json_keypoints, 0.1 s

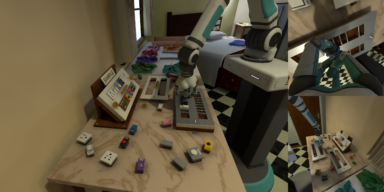R 451 21 868, -15 -24 -96, -99 7 14, 24, tips 0 -29 147, -20 7 91, 8 13 147, -10 14 147, 14 4 117. Base. Camera 779 683 1294, -13 -85 -51, -98 17 -5
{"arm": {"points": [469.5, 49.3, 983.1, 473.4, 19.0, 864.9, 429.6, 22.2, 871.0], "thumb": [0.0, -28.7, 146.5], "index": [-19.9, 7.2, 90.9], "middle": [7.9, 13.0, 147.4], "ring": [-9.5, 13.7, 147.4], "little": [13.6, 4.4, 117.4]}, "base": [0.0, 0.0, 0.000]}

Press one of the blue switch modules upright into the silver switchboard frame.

{"arm": {"points": [469.8, 49.1, 1000.0, 466.2, 19.3, 882.8, 437.2, 21.4, 886.9], "thumb": [0.0, -22.5, 144.1], "index": [-19.6, 6.7, 92.8], "middle": [8.3, 10.7, 146.6], "ring": [-8.7, 7.2, 144.5], "little": [16.6, 5.3, 113.6]}}
